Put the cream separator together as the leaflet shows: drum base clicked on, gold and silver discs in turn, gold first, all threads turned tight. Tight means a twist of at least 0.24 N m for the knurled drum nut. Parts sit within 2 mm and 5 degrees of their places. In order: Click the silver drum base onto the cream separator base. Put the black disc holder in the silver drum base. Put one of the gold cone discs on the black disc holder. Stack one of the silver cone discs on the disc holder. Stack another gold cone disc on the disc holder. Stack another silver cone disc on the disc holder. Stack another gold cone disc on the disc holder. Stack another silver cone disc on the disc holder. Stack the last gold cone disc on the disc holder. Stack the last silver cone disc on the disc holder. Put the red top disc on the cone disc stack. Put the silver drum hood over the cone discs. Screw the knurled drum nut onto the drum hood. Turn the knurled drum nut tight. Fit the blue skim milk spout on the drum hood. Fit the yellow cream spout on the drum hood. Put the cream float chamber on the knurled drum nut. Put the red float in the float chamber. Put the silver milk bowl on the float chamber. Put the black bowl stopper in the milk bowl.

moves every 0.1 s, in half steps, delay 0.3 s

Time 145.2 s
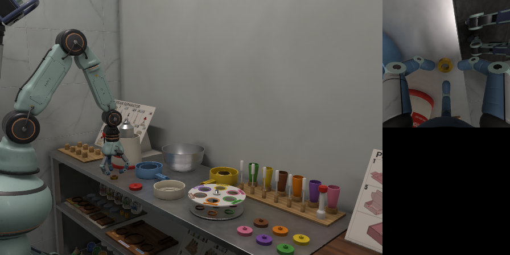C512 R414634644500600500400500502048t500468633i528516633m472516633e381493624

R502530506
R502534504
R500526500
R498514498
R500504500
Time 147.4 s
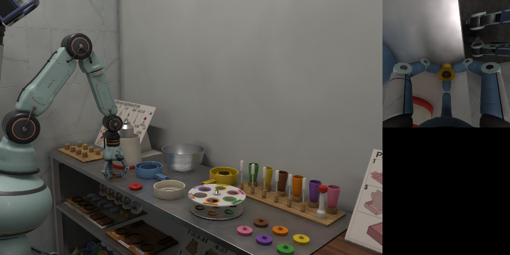C512 R414637646500600500400500500028t500479632i520511632m482512632e383495626

R508416564500480500500
R510416568500480500500
R510416568500480500500
R508416568500480502500
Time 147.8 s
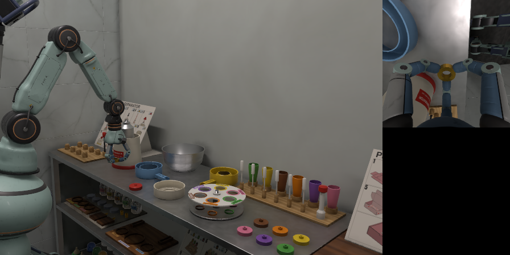C512 R416619657500600500401500486028t500479632i520510632m482512632e372489622

R508418568500480502500
R508418568500480500500
R508418568500480500500
R510418568500480500500
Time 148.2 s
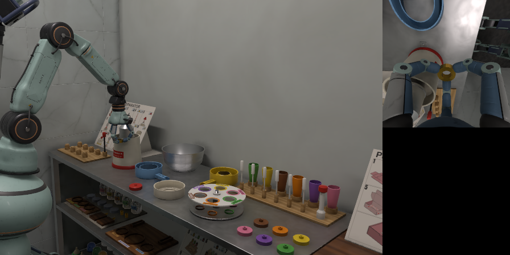C512 R417602670500600500404500472028t500479632i520510632m482512632e368487621

R510424566500480502500
R508438570500476502500
R508458568502474500500i479490485m518487486
R506494544502478500500
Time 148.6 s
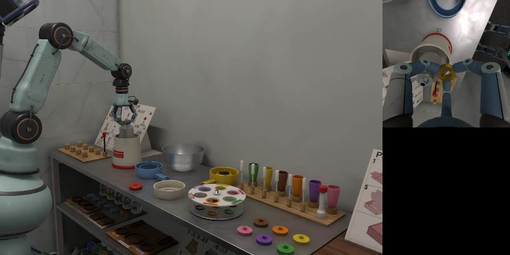C512 R419582686500600499410500456028t500479632i520510632m482512632e367488624

R504520518500486500500
R502520506500492500500
R500510502
R498504500502500500500
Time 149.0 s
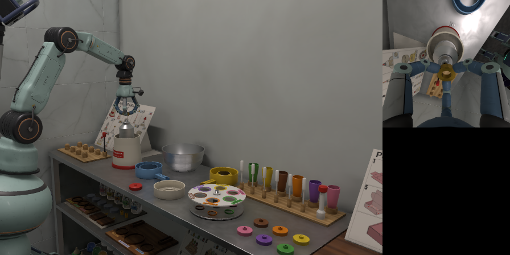C512 R420579696500600499418500442028t500479632i520511632m481512632e370491630

hold
hold
hold
hold
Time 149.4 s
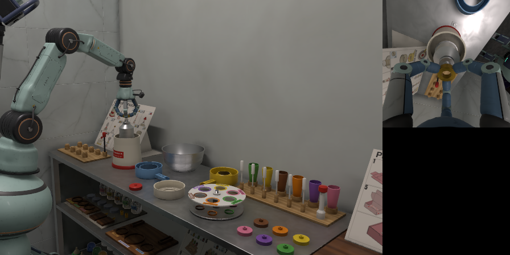C512 R420580697500600500419500441028t500479632i520511632m481512632e370491630

R500512500
R498524500
R498526500
R500520500
hold
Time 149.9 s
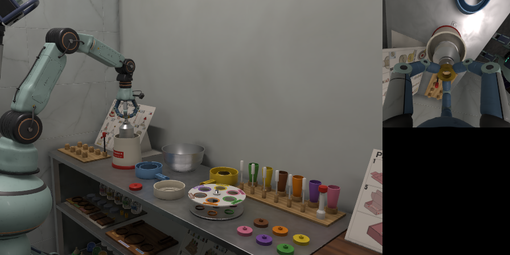C512 R420582697500600500419500441028t500479632i520511632m481512632e370491631

hold
R498504500500542500500
R498504500500586500500
R498502498500600500500i479491485m517486486
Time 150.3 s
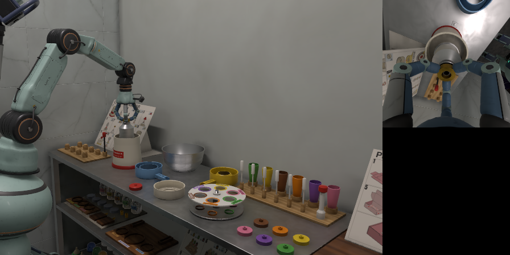C512 R420585697500600500419500441028t500479632i520510632m481512632e371492631

R498504498500600502500
R498504500500602502500
R498502500500602500500
R498502500500602500500
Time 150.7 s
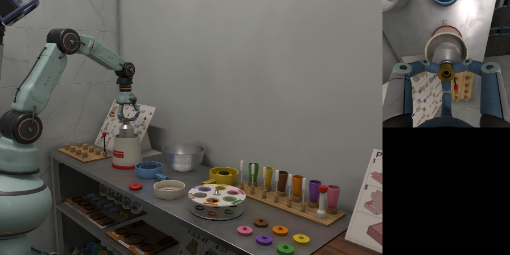C512 R420585697500600501400500507028t500478632i519510632m481511632e371492631

R498502500500602502500
R498502500500602502500
R498502500500602500500
R498502500500602500500
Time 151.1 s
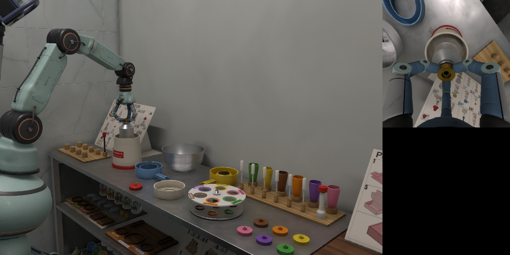C512 R420585697500600500433500574028t500478632i519510632m481511632e371492631

R498502500500602502500
R498502500500602502500
R498502500500602500500
R498502500500602500500
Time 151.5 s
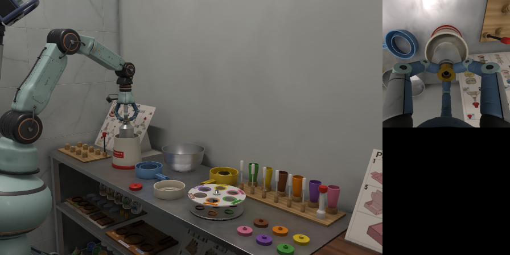C512 R420585697500600500495500600028t500478632i519510632m481511632e371492632

R498502500502600500500
R500502500502602500500
R500502500500602500500
R500502500500600500500
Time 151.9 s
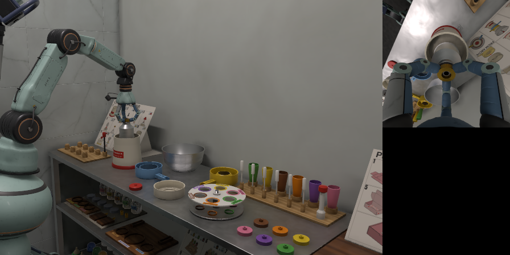C512 R420585697500600500573500569028t500479631i519511632m481511632e371492632

R500502500500602500500
R500502500500602500500
R500502500500600500500
R500502500502602500500
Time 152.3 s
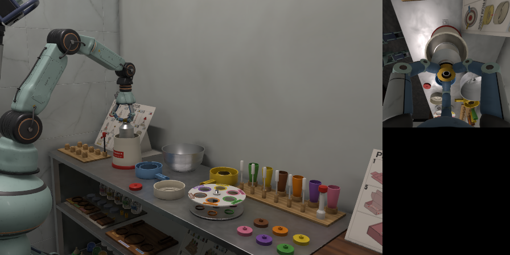C512 R420585697500600500600500498028t500479631i519510632m481511632e371492632

R500502500500602498500
R500502500500602500500
R500502500500602500500
R500502500500602500500
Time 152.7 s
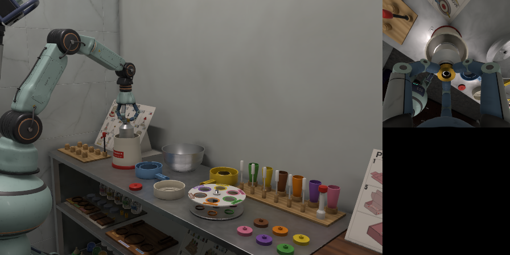C512 R420585697500600500570500429028t500478631i519510632m481511632e371492632

R498502500500600500500i479492486m517486486
R498502500500600500500
R498502500500594500500
R498502498500558500500
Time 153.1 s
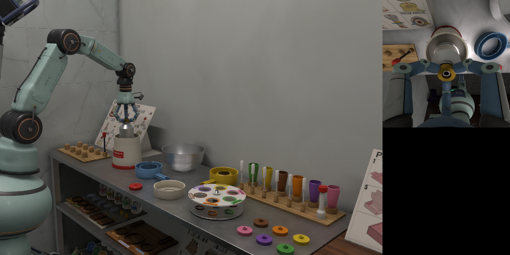C512 R420585697500600500510500401028t500479631i519510632m481511632e371492632

R498502498500520500500
hold
R498502500498500500500
hold
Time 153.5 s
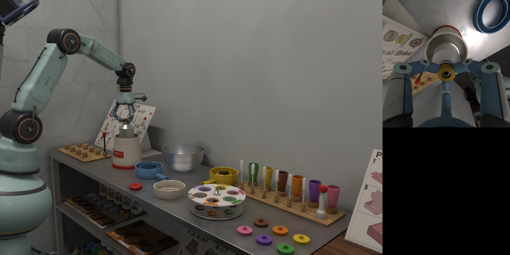C512 R420585697500600501457501410028t500478632i519510632m481511632e371492631

hold
Rt500511493i484493490m513489490
Rt500504498i494498497m505496497
Rt500499500i501500500m499500500
Rt500497500i503502500m497502500
Rt500496500i503502500m497502500
hold
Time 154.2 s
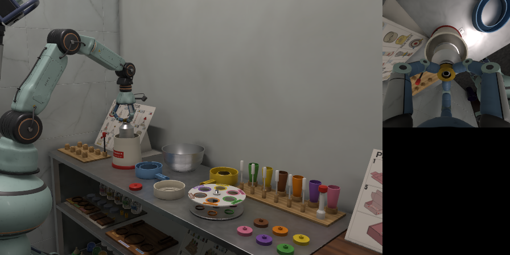C512 R420585697500600500456500410029t500478632i520511632m481511632e371492632

hold
Rm499501500
R500500500500492500500t500499501
R500500500500456500500i500501501m499500501
R500498500500418500500
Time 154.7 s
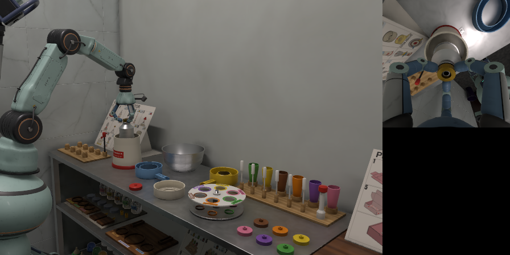C512 R420586697500600500457500410036t500474632i523512632m478513632e371492632

R502498500500400500500
R502500500500398500500
R500500500500398500500
R500500500500398500500
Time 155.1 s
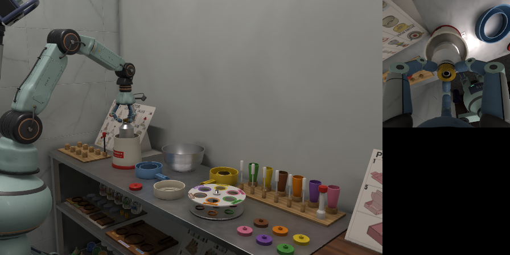C512 R420585697500600500498500400038t500473632i523513633m477514633e371492632

R500500500500398500500
R500500500500398500500
R500500500500398500500
R500498500500398500500
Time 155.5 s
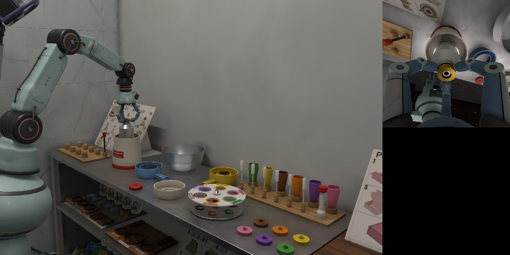C512 R420585697500600500569500428038t500473633i523513633m477513633e371492632

R500498500500396502500
R500500500500398502500
R500500500500396500500
R500500500500398500500
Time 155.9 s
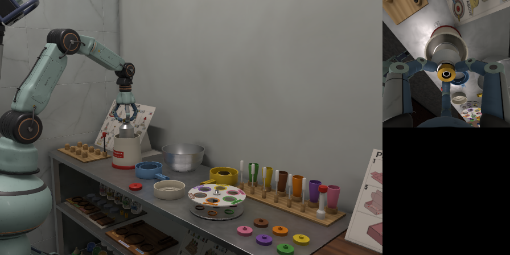C512 R420585697500600500600500497038t500473633i523513633m477513633e371492632

R500500500500396500500
R502500500500398500500
R500500500500398500500
R500500500500398500500
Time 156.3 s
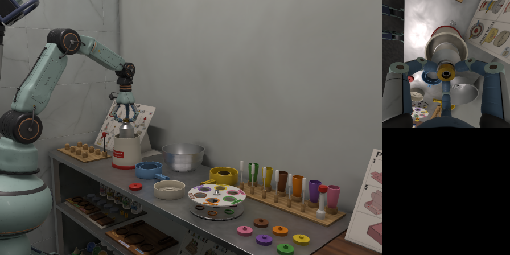C512 R420585697500600500572500569038t500473633i523513633m477513633e371492632

R500500500500396498500
R500500500500396498500
R500498500498396500500
R500498500498398500500
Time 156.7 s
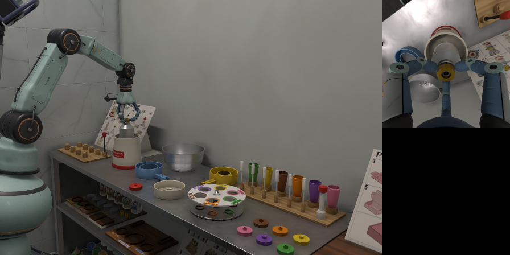C512 R420585697500600500503500600038t500473633i523513633m477513633e371492631

R500500500500398500500
R500500500500398500500
R500500500500398500500
R500500500500396500500
